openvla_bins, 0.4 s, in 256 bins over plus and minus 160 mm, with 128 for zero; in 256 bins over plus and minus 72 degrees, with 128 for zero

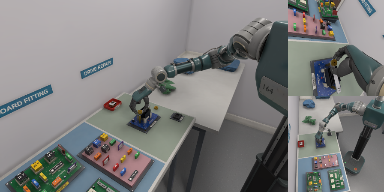R -21 79 961, -1 84 54, -95 16 -25, 32, tips 15 23 124, 23 70 125, 6 70 125, -10 41 65, -22 40 58. Base. Camera 681, 1 -85 -53

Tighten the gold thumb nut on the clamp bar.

126 128 128 129 77 95 86 128 128 128 128 128 128 128 128 128 128 128 129 128 127 129 128 128 128
